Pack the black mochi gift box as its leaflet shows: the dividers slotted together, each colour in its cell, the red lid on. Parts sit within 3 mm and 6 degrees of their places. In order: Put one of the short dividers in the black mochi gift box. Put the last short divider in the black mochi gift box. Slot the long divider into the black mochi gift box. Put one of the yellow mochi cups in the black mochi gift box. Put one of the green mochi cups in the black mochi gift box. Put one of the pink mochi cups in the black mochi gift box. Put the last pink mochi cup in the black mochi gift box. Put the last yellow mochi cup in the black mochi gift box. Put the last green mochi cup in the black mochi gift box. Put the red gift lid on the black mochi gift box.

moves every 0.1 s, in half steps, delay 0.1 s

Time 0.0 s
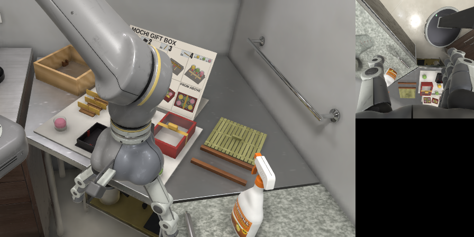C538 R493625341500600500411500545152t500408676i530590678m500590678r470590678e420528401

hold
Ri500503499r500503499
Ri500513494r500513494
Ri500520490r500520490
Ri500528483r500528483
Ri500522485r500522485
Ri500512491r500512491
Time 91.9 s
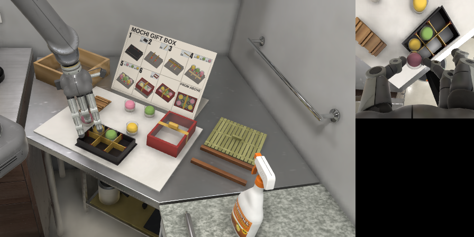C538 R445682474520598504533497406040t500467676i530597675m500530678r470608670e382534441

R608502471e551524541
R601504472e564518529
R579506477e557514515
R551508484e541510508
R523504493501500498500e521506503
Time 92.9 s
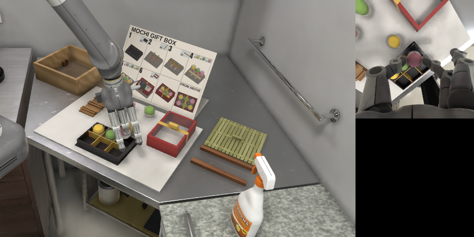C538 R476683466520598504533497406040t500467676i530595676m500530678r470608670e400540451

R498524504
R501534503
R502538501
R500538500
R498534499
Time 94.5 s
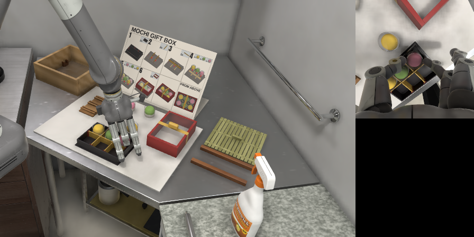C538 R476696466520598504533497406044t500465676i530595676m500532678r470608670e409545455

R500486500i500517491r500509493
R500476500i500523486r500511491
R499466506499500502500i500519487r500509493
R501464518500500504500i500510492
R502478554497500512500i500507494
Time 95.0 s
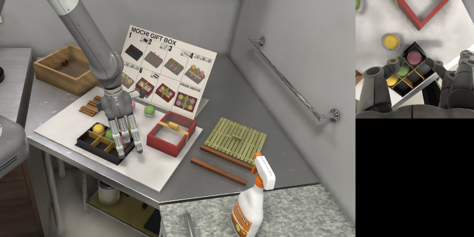C538 R476691467520598504533497406053t500461676i530617664m500537678r470615666e405543454

R501494589493500519500i500505496r500505496
R501502613490500522500r500505495
R502502620492500523500
R502500620494500523500i500501499r500504496
R502502620493500525500r500503497
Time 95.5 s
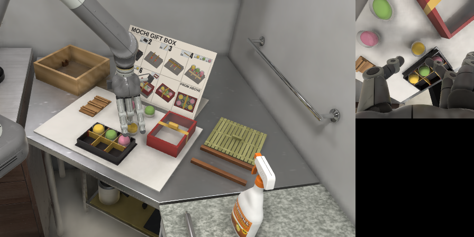C538 R475688491504600498533497406053t500461676i530623658m500537678r470621661e402555468

R502504615494500523500r500503497
R503508609494500522500
R502508582496500518500r500503497
R502510554499500513500r500503497
R502506525r500503497
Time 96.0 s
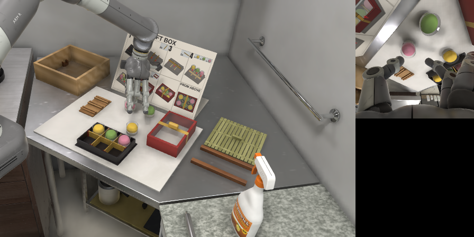C538 R475689520484598490533495406053t500461676i530623658m500537678r470618662e413575480

R499502506504500502500r500503497
hold
Rr500505496
hold
Rr500505496
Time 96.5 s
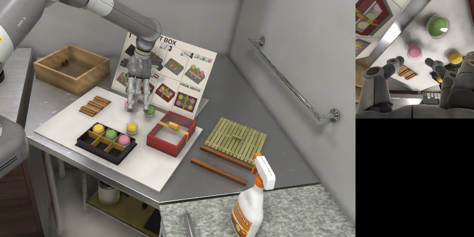C538 R475690523481598490533497406053t500461676i530623658m500537678r470616664e415577480

Rr500505496
Rr500504496
hold
R502506501r500504496
R503514499r500503497
R503524499
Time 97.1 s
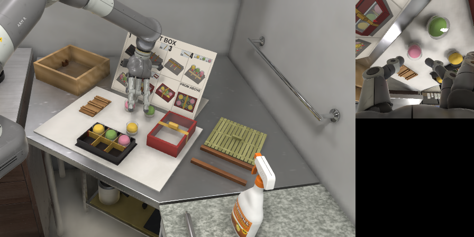C538 R475690523481598491533497406053t500461676i530623658m500537678r470620661e416578480

R501530498
R498526499r500503497
R500516500t500502500m500498500r500505495
R500508500t500510500m500490500
Rt500502500i500501499m500496499r500505496
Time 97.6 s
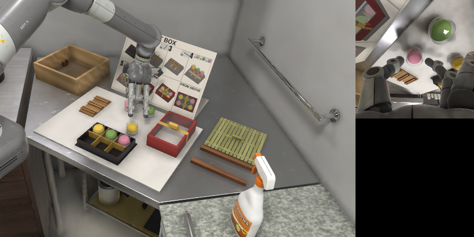C538 R475697523481598490533497406053t500461676i530623658m500537678r470619662e417581482

Rt500501500m500499500r500506495
Rt500501500m500498500
Rt500505499i500501499m500493499r500502498
Rt500508499i500497503m500488498r500495504
Rt500508498i500493506m500488497r500492507
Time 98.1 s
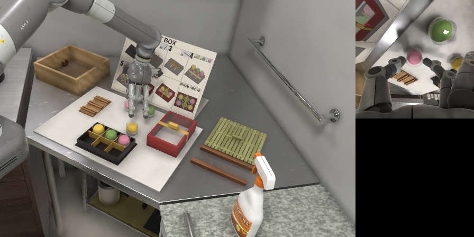C538 R475697523481598491533497406043t500465676i530622659m500531678r470624658e417581482

Rt500508498i500491507m500488497r500492506
R500490500t500508498i500491507r500492506
R500476500i500493505r500492506
R501452498i500495504r500492505
R499428497r500492505
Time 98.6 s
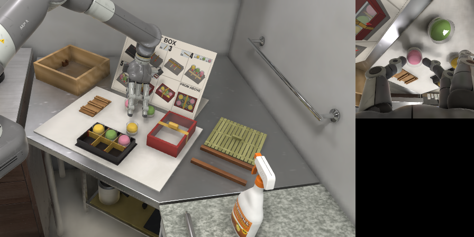C538 R475695523481598491533497406040t500466675i530611668m500530678r470613667e416580481

R490434480
R477458454r500493504
R461480427
R450492407
R445496395r500496502
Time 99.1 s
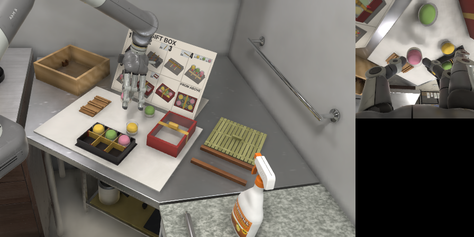C538 R471682513481598491533498406040t500466675i530606671m500530678r470602673e410565475

R444498393497498501500
R444498393
R446500393e467450456
R446502393r500498501e470456455
R446504398
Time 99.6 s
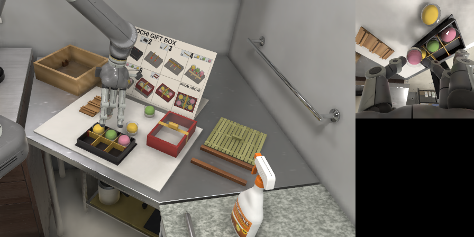C538 R455681484481598491534498406040t500466675i530606671m500530678r470598675e400548462

R459506422
R476506452
R489506477
hold
hold
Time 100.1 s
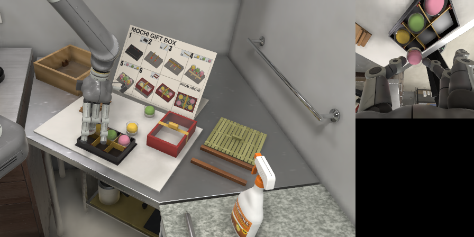C538 R446683466481598491534498406040t500466675i530606672m500530678r470597676e396541453

hold
hold
R498512499
R496524498
R498536499500502500500
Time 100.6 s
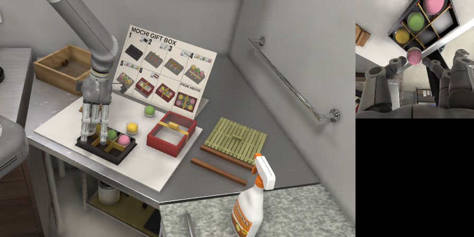C538 R446684466481598490534497406040t500466675i530606672m500530678r470597676e397542454

R501542498
R501540498
R500534500
R500524500
R500514500
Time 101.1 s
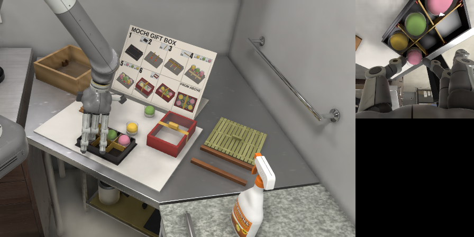C538 R445694465481598490533497406040t500466675i530606672m500530678r470597676e401548461

R500506500
hold
hold
Rt500506499i500501499m500491498
R500500500500498500500t500502500i500501500m500497500
Rt500499500i500501500m500501500
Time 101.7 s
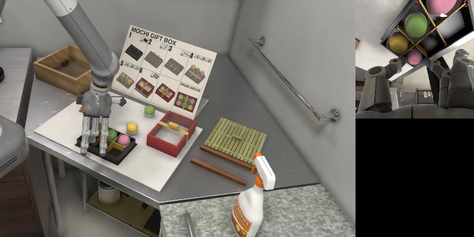C538 R446696466481598490533497406040t500467675i530606672m500530678r470597676e401549462

R500500500500500500500t500498500m500502500
R500498500t500497500m500503500
R500494500t500496500m500504500
R498486499t500495500i500508494m500505500r500514492
R500476500t500497500i500507495r500517490
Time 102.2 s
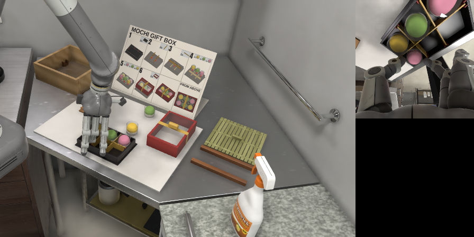C538 R446696466481598490534497406047t500463676i530605672m500533678r470597676e401548462

R505466503i500514490r500516490
R515464507i500512491r500514490
R542478524i500509493r500512491
R574494541i500505496r500509493
R594502554i500505496r500505496
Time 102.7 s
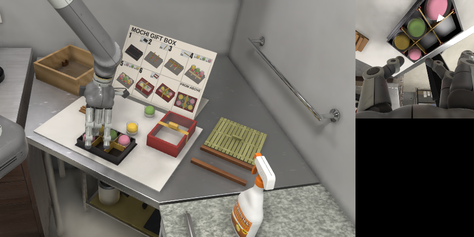C538 R450688468481598491534498406053t500461676i530616664m500537678r470620661e400546459

R601502558
R600504555i500505496
R595506552i500505495
R570508539i500504496r500502498
R540508523i500504496
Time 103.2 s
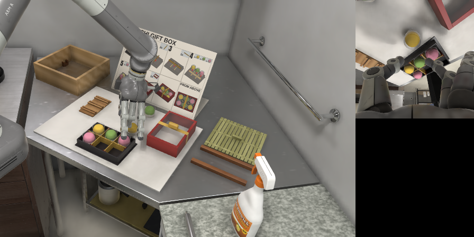C538 R476689483480598490534497406053t500461676i530621660m500537678r470623659e415560469

R517504510i500503497
hold
hold
Ri500503497r500503497
hold
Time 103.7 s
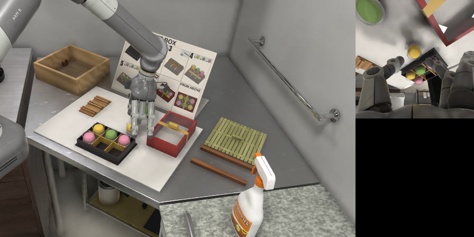C538 R482690486481598490534497406053t500461676i530620661m500537678r470623659e419564470

Ri500503497
Ri500503497
Ri500506494
R500502500
R498508499
R499518497
R501526498
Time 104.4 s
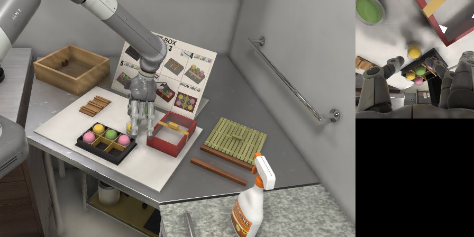C538 R482691486481598490534497406053t500461676i530619662m500537678r470622659e419564470

R500530500
R500524500
R498516499t500504500m500495500r500502498
Rt500510500
R500502500t500505500m500495500
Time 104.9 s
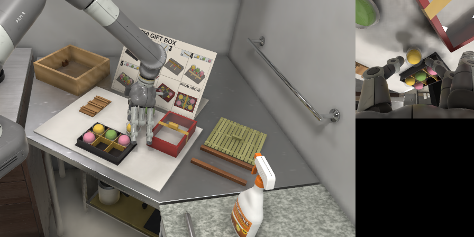C538 R482697486481598490534497406052t500461676i530619662m500537678r470622659e421568472

Rt500505500m500495500
Rt500501500m500497499
Rt500504499i500504496m500493498r500501499
Rt500507498i500499500m500489497r500497502
Rt500508498i500496503m500488497r500493505
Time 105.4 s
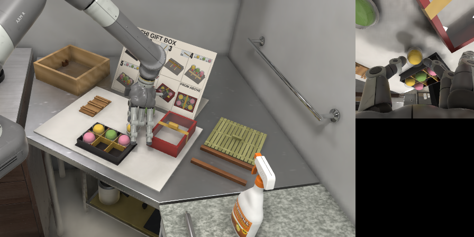C538 R482697486481598490534497406042t500467676i530618663m500532678r470620661e421568472

R500498500t500508498i500495504m500488497r500493506
R500488500i500496503r500495503
R500472500r500498501
R500444500i500498501r500497502
R498426499i500498501r500493504
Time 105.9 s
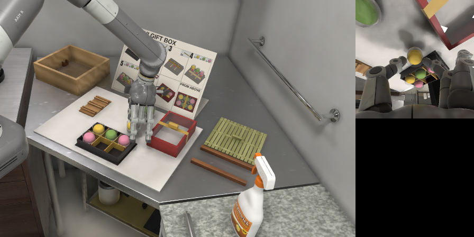C538 R482693486481598490534497406041t500467676i530610669m500532678r470609669e420566471

R494438484
R488464464i500496503r500496502
R476484432i500495503r500496502
R467494404i500497502r500496502
R462502390i500501499r500495502
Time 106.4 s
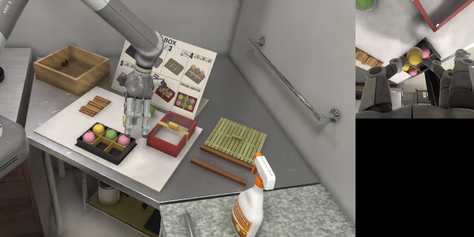C538 R478681475481598491534497406041t500467676i530604672m500532678r470602673e415555464

R463506393i500500499
R472506421i500499500r500496501
R483506455i500496502r500497501
R493504481i500494503
R498502495
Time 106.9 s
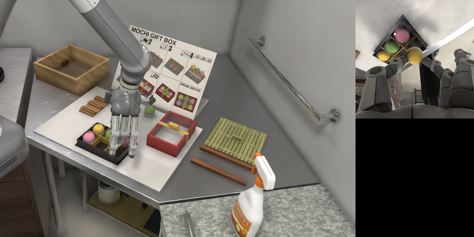C538 R471683453481598491534498406041t500467676i530603673m500532678r470595676e414546455

hold
Ri500496502
hold
hold
R499510502
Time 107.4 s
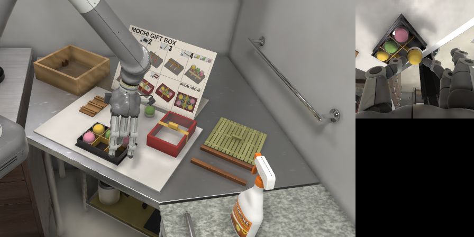C538 R471683453481598490534497406041t500467676i530596676m500532678r470595676e414546455

R498524504
R499536502498500499500
R500540500
R500540500
R500534500
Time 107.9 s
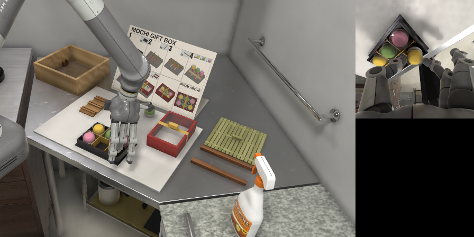C538 R470691454481598489534496406041t500467676i530596676m500532678r470595676e416550459

R498524499
R501514498
hold
R500502500
hold
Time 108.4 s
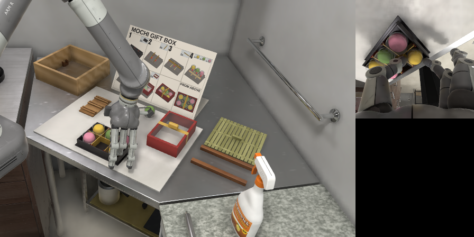C538 R470696453481598490534497406041t500467676i530596676m500532678r470595676e419554461

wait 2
R500502500500500500500t500506499i500499500m500491498
Rt500502500m500497500
Rt500499500i500501500m500501500
Rt500498500i500501500m500502500
R500500500t500496500m500503499
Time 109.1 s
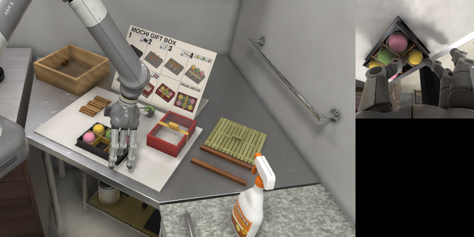C538 R470696453481598490534497406043t500467675i530596676m500534678r470595676e419553461

R500496500t500494500m500503499
R499486502
R499474502t500496500i500513493m500502500r500513493
R500466504500502500500i500517490r500520489
R507464514501504498500i500516490r500520488
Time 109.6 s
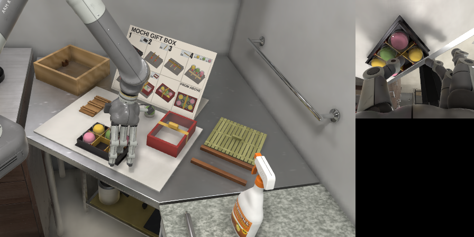C538 R470692454481598490533497406052t500462675i530602673m500537678r470601673e418552460

R520476547502510496500i500514490r500517488
R532492579501514494500i500513490r500511492
R541502598502518492500i500510492r500507494
R544504606502522490500i500506495r500503497
R544504606503522488500r500502498
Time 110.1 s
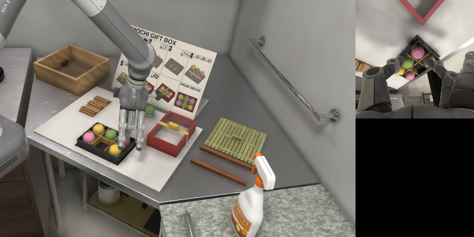C538 R478688472486599493521496402053t500461675i530623659m500537678r470623658e414554463

R543506608503522488500
R545506609503522488500
R545504609501520489500
R544504606501520489500
R542506601503520488500
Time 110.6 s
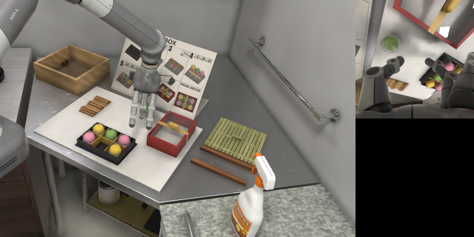C538 R490689502494600495500495400053t500461675i530624657m500537678r470625657e414569476

R530504573502514490500
R518502541503508495500
R510500518
hold
R500500500
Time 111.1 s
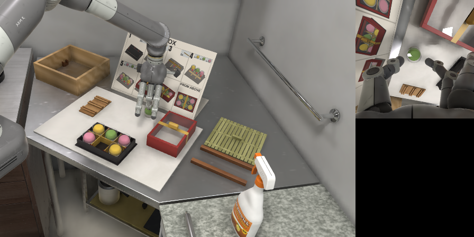C538 R496690517499600496490496401053t500461675i530624657m500537678r470625657e416579481

hold
hold
hold
R500506500
R498514499500502500500
R498524499
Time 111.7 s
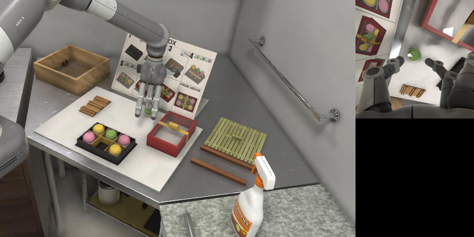C538 R496691517499600497490497401053t500461675i530624657m500537678r470625657e416579481

R500530500
R500526500
R500516500t500503500m500497500
R501506498t500506501m500494501
Rt500503500i500498501m500496500r500498502
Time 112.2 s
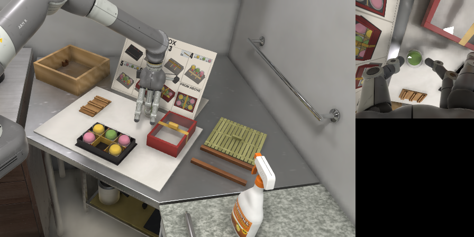C538 R496697517499600497489497401051t500462675i530624657m500536678r470625657e416583482

Rt500502500i500500499m500498500r500500501
Rt500505500i500501499m500495500
hold
Rt500500501m500499500
R500500500t500502499i500498502m500495498
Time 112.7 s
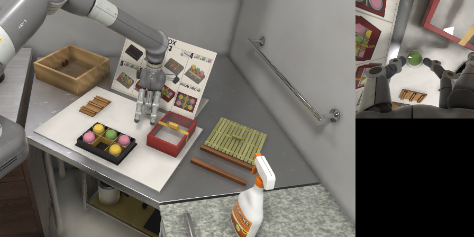C538 R496697516499600497489497401042t500466676i530625656m500532679r470624658e416583482

Rt500505498i500493506m500491497r500497503
Rt500508498i500493506m500488497r500492506
R500498500i500492506r500490508
R500488500t500508498i500492506m500488497r500492506e492500503
R498474499i500492506r500492506e489490499
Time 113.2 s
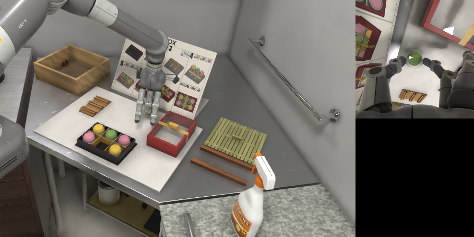C538 R496697516499600497489497401041t500466676i530617663m500531678r470615665e416583482

R493450492500496500500i500492505r500492505
R486430478500494500500i500492505r500492505
R466436449500490500500i500492505r500493504
R447458423500484500500i500492505r500493504
R438478410497480501500i500492505r500494503
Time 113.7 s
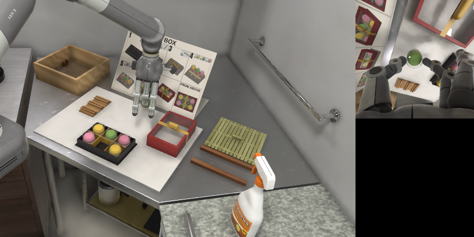C538 R491683509500600498496498400041t500467676i530605672m500531678r470604672e410571478

R436492405497478501500
R434500404497480501500r500496502
R434500404497480501500
R434500404497478501500r500496501
R434500404497478501500
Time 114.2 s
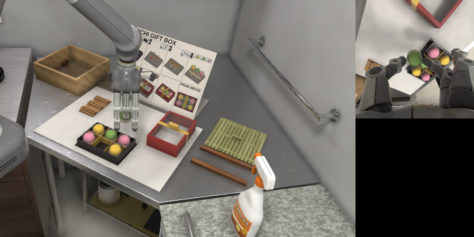C538 R473681482501600498516498401041t500467676i530598676m500531678r470597675e399551465

R435502406499480502500
R441506413499482502500
R458508434497486501500
R476508462497492501500
R489504486
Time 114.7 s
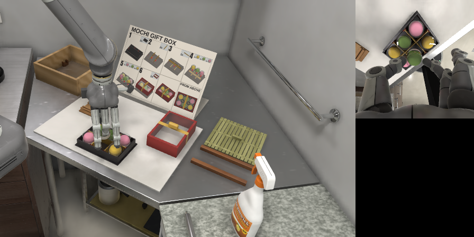C538 R458682460501600498532498405041t500467676i530598676m500531678r470595676e396538449

hold
hold
hold
hold
R500512500
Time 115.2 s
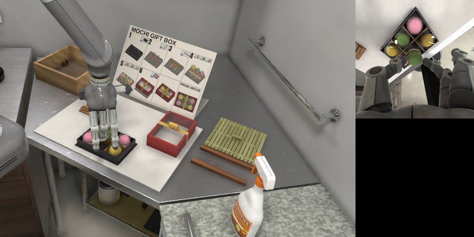C538 R457683459501600497532497405041t500467676i530598676m500531678r470595676e395537448

R502524501500498500500
R502534501
R500542500
R501540498
R501534498
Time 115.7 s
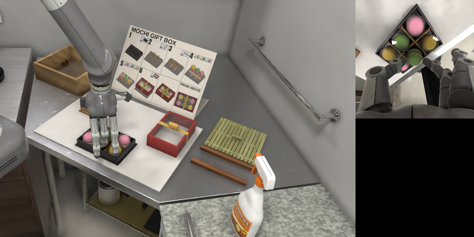C538 R457691459500600497533497406041t500467676i530598676m500531678r470595676e399541453

R500524500
R500514500
R500506500
hold
hold
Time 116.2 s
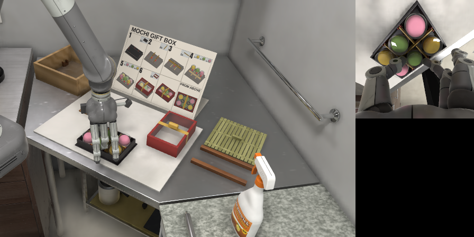C538 R458696459501600497533497406041t500467676i530598676m500531678r470595676e403544457

Rt500506498m500491498
Rt500502500m500497500
Rt500499500m500501500
Rt500498500m500502500
R500498500t500497500m500503500
R500494500t500496500m500504500
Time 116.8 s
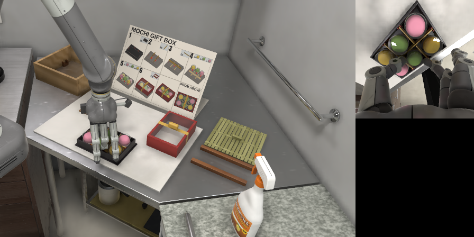C538 R458696459501600497533497406044t500465676i530598676m500533678r470595676e403544456

R500484500t500496500i500513492m500504500r500513493
R500472500t500505500i500527481m500495500r500530481
R502450501t500505500m500495500
R511434505498504499500t500501500m500498500
R541446517498514499500t500504499i500503498m500494498r500502498
